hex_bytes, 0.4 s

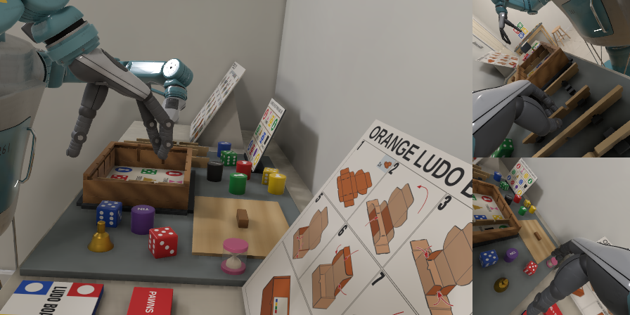R -147 162 584, 0 100 0, 91 0 41, 96, tips 15 -12 123, 21 106 124, 4 106 125. L -166 307 1167, -1 100 1, -8 -1 100, 12, tips 16 -33 124, 21 -61 125, 4 -61 125. Base. Camera 347, 3 26 96, 99 -10 0

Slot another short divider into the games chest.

800800800800800800000800800800800800800800800800800800800800800800FD77FE7B980080085880280084F802800800800
